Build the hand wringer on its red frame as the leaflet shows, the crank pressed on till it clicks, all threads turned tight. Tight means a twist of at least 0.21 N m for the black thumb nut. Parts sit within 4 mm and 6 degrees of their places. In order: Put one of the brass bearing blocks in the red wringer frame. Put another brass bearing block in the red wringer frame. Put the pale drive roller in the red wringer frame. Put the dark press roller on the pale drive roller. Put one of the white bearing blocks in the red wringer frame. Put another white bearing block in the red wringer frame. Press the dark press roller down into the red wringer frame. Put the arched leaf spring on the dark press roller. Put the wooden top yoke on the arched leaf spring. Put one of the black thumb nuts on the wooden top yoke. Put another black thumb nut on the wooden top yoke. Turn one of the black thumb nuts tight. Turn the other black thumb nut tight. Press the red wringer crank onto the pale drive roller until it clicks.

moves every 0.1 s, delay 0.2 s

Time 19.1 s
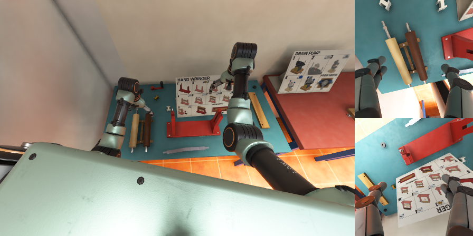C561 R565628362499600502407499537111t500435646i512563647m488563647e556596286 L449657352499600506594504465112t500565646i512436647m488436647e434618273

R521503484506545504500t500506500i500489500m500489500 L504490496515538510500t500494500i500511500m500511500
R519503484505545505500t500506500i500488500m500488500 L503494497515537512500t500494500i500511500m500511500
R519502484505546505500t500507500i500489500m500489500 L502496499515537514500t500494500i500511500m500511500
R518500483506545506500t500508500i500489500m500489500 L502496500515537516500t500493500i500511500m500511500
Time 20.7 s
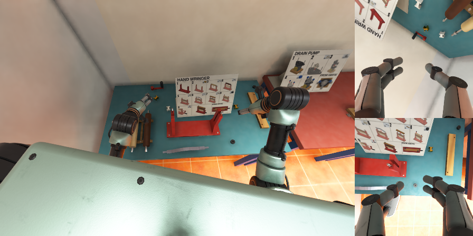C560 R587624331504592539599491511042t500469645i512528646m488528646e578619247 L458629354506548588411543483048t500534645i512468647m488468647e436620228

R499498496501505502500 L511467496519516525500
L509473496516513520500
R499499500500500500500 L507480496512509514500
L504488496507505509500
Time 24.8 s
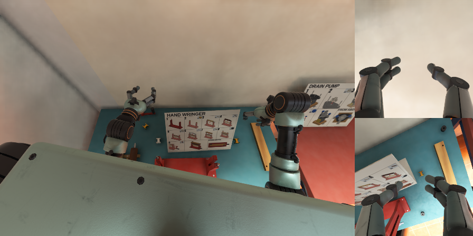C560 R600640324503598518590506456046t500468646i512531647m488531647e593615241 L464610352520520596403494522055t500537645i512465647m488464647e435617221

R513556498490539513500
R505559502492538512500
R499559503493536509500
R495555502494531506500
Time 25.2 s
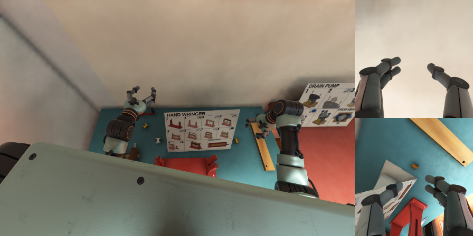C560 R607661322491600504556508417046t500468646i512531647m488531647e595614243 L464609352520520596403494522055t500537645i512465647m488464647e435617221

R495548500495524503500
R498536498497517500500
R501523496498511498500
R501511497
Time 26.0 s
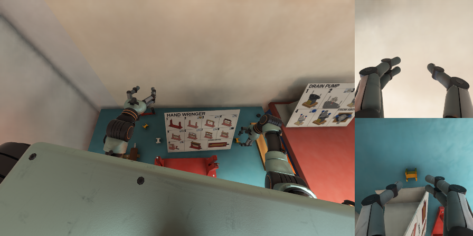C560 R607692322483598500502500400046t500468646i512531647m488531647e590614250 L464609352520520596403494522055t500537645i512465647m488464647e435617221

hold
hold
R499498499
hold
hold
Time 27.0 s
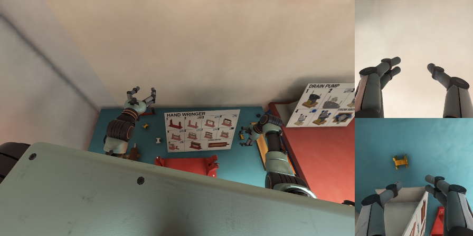C560 R609689322486599502513503401046t500468646i512531647m488531647e591615246 L464614352518526595402498519055t500536645i512465647m488464647e436617221

R511467504511460485500 L489555509474485487500t500502501i500499501m500500501
R507466505510458484500 L488558510473483487500
R503468505508459483500 L488556508475481489500
R500468505508459482500 L488556506475480490500i500498500
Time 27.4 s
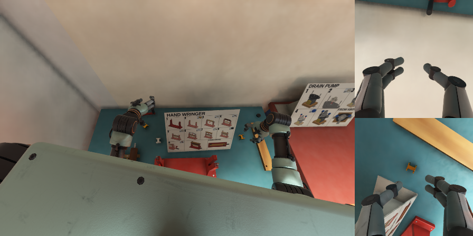C560 R614677324500599513559510420046t500468646i512531647m488531647e593615240 L460634354510553584401517501039t500528644i512472646m488471646e437620229

R498468505508459481500 L489555503475479491500
R495470505506460481500 L488553499476479494500
R492471505505460480500 L488551495476478496500
R490471505505460478500 L487550493477478497500
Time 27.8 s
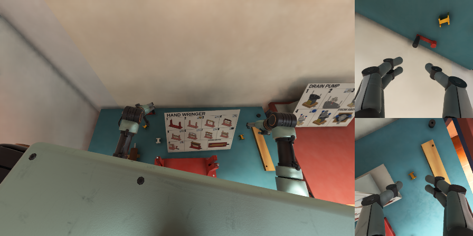C560 R615663327514595529596495471046t500468646i512531647m488531647e594616231 L455659356498580560410526464046t500532645i512469647m488469647e439623244

R488472505505461477500 L487545490479480498500
R486471505505461475500 L488540488481482499500
R485471505504462473500 L490530488486486499500
R484472504504464472500 L493519490491490500500
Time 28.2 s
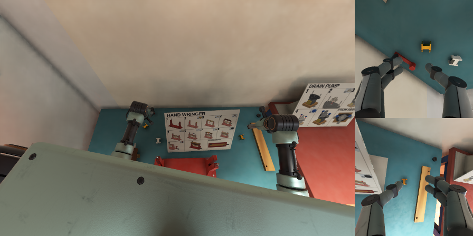C560 R612650330521586546590464527046t500468646i512531647m488531647e593617225 L449682353488595528428511431047t500532645i512469647m488469647e441622258

R483473503504465472500 L496509494495495500500
R483474503504465470500
R483475502504467468500
R482474502504468466500
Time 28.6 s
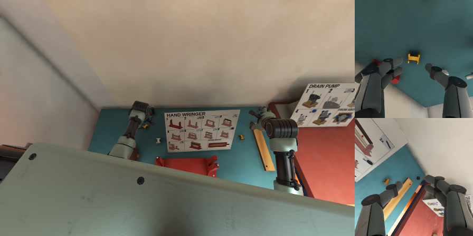C560 R605638332523573564541433562046t500468646i512531647m488531647e589618218 L446692349486598510441500420047t500532645i512469647m488469647e441621265

R482475502504471465500
R483476501504472463500
R483477499504474462500
R483478497505476461500
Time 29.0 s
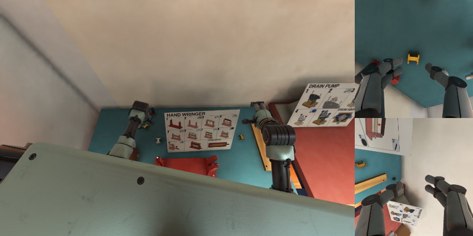C560 R597627334522558579474426562046t500468646i512531647m488531647e582619213 L446692349486598510441500420047t500532645i512469647m488469647e441621266

R483480495505478460500
R483481494506481460500
R484483491506485462500
R485485488505488466500
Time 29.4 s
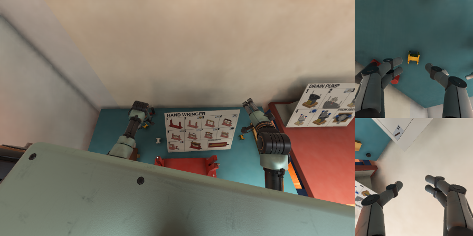C560 R589616334520537591415461534046t500468646i512531647m488531647e570619204 L446692349486598510440500420047t500532645i512469647m488469647e441621266

R487488486505491474500
R490490487504494482500
R495494492503497491500
hold
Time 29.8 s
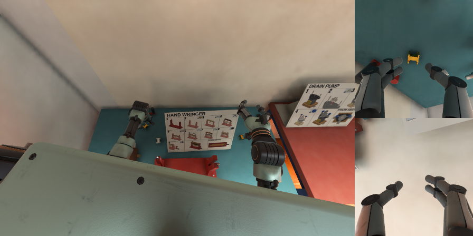C560 R584611330518523596402499519046t500468646i512531647m488531647e563617197 L446692349486598510440500420047t500532645i512469647m488469647e441621266

R500500499
hold
hold
hold
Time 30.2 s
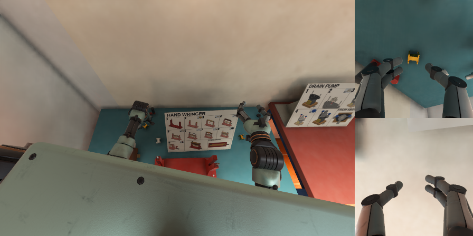C560 R582609328517519597402506516046t500468646i512531647m488531647e561616195 L446692349486598510440500420047t500532645i512469647m488469647e441621266

hold
hold
R500500499
L500499499
R499500499
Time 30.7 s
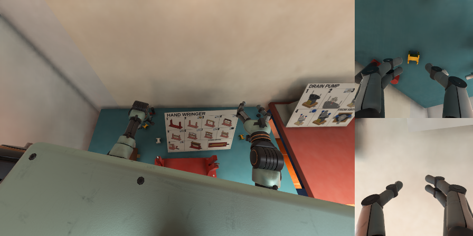C560 R582609328517519597402506516046t500468646i512531647m488531647e561616195 L446692349486598510440500420047t500532645i512469647m488469647e441621266

hold
hold
R500499498
L499504499500502500500
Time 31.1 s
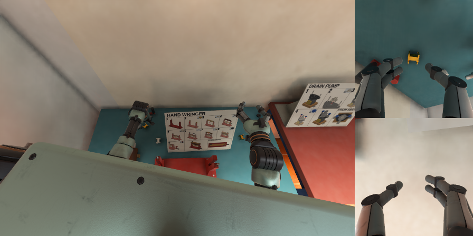C560 R582609328517519597402506516046t500468646i512531647m488531647e561616195 L446692349486598510440500420047t500532645i512469647m488469647e441621266

L498513501500505500500
L497519502501506500500
L497519502
L497517501
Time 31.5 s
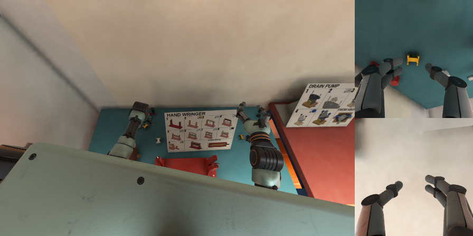C560 R582609328517519597402506516046t500468646i512531647m488531647e561616195 L446696350486598511437500422047t500532645i512469647m488469647e441621267

R500499499 L498513501
L499508500
L500503499
hold
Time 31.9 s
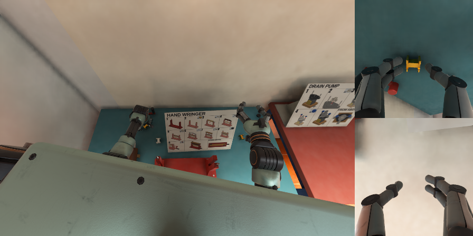C560 R582609328517519597402506516046t500468646i512531647m488531647e561616194 L445702350487598512435500424047t500532645i512469647m488469647e441621268

hold
hold
L500500499t500495500i500505500m500505500
L500501500
Lt500495500i500505500m500505500
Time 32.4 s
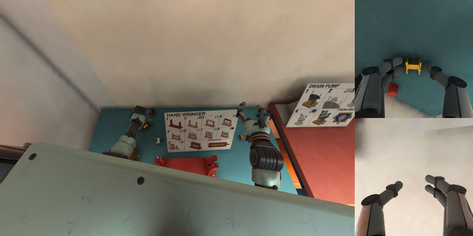C560 R582609328517519597402506516046t500468646i512531647m488531647e561616194 L445703350487598512435500424045t500532645i512469647m488470647e441621269

Lt500495500i500505500m500505500
Lt500495500i500505500m500505500
Lt500495500i500505500m500505500
Lt500495500i500505500m500505500
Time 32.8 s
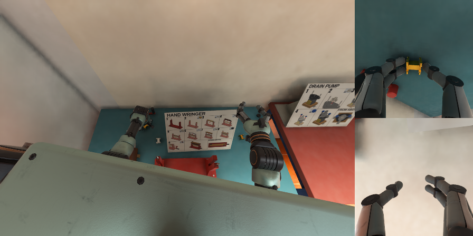C560 R582609328517519597402506516046t500468646i512531647m488531647e561616194 L445704351487598512435500424034t500526645i512475647m488475647e441621269

Lt500498500i500505500m500505500
Lt500497499i500503499m500503499
Lt500491496i500507497m500507497
Lt500484494i500511496m500511496
L500498499t500483494i500512496m500512496
L500491499m500512496
L500483499500501499500
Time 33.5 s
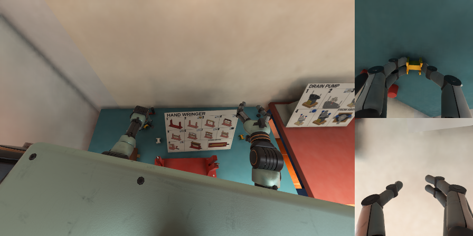C560 R582609328517519597402506516046t500468646i512531647m488531647e561616194 L445704350487598512435500424026t500522645i512479646m488479646e441621269

L501474499
L502466499500501498500
L507455498501505495500
L511448495503511491500
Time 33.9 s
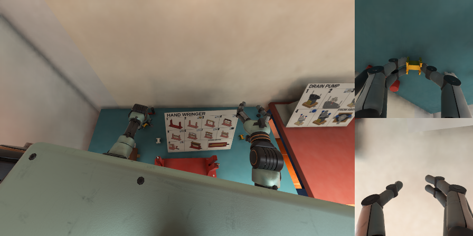C560 R582609328517519597402506516046t500468646i512531647m488531647e561616194 L445697350488599512435501424025t500521645i512479646m488479646e440621267

L512442493506517489500
L511441492509521489500
L508442492513524492500
L506441492516528496500
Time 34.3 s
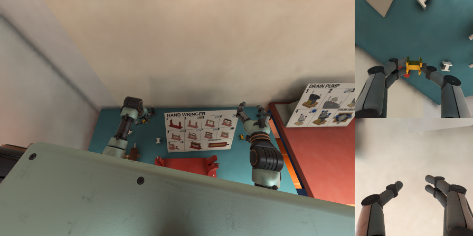C560 R582609328517519597402506516046t500468646i512531647m488531647e561616194 L449676349501598518425512435025t500521645i512479646m488479646e433621260

L507441491518528500500
L510443491519527502500
L513447491518524503500
L513455492515519504500
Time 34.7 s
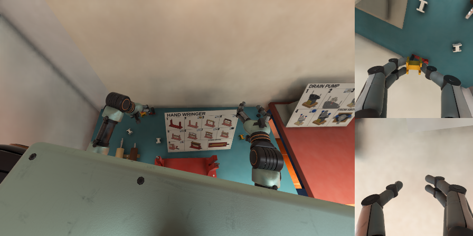C560 R582609328517519597402506516046t500468646i512531647m488531647e561616195 L454647346519591538406528479025t500521645i512479646m488479646e413616252

L510465493512514504500
L507477495509510503500
L504487497505505501500
hold
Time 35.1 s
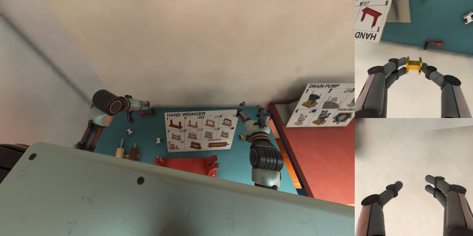C560 R582609328517519597402506516046t500468646i512531647m488531647e561616195 L458631343525583549403524508025t500521645i512479646m488479646e408614251

hold
hold
B499498501
B495490505
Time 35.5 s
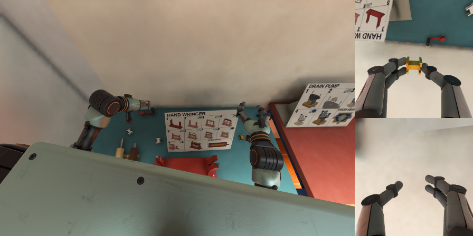C560 R582609328517519597402506516046t500468646i512531647m488531647e561616195 L459628343527581552404523513025t500521645i512479646m488479646e406613251

B490479510
B485468515
B481459519
B478452522
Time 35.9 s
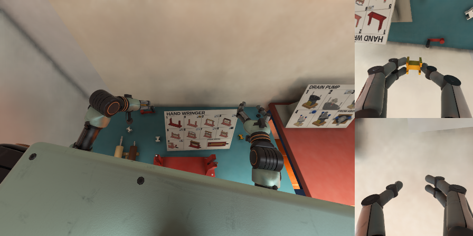C561 R583609327517519597402506516046t500468646i512531647m488531647e562616193 L460628342527581551404524513025t500521645i512479646m488479646e407613251

B475446525
B474442527
B474441528
B475443527
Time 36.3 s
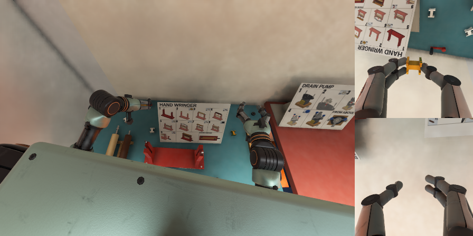C560 R582609328517519597402506516046t500468646i512531647m488531647e562616195 L459628343527581552404523513025t500521645i512479646m488479646e406613251

B476446526
B478451523
B480457520
B484467516
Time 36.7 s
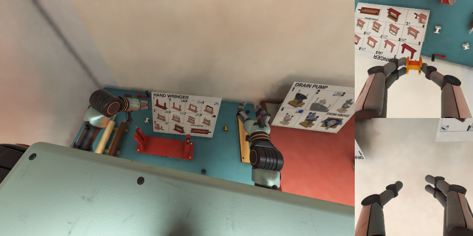C560 R582609328517519597402506516046t500468646i512531647m488531647e558616197 L459628343526581552404523513025t500521645i512479646m488479646e403613254

B489477511
B494488506
hold
hold
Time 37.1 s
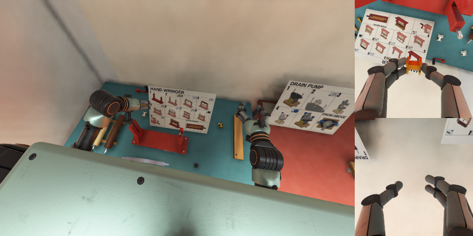C560 R582609328517519597401506516046t500468646i512531647m488531647e559616196 L458627343526581552403523513025t500521645i512479646m488479646e404613252

hold
hold
hold
hold
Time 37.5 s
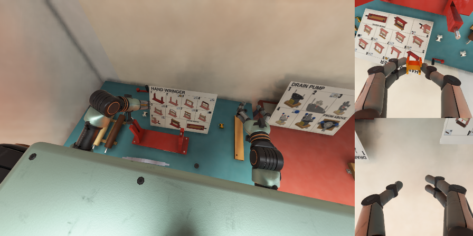C561 R583609328517519597402506516046t500468646i512531647m488531647e562616194 L459628343527581552404523513025t500521645i512479646m488479646e407613250

hold
hold
hold
L489503494494502505500
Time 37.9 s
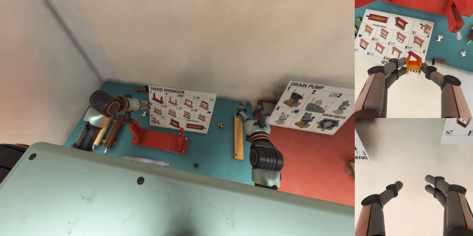C560 R582609328517519597402506516046t500468646i512531647m488531647e561616195 L459628343526581552404523513025t500521645i512479646m488479646e406613251

L478508487488504511500
L469512481483506514500
L465514479481506514500
L466513479482505513500
